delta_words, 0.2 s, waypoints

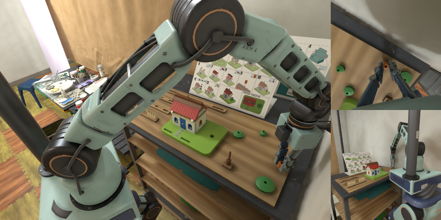R 330 553 376, 0 100 0, 6 0 -100, 19. Base. Camera 598, -7 61 79, 99 11 0

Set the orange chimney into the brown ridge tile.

R left 14 up 37 away 13 close 19
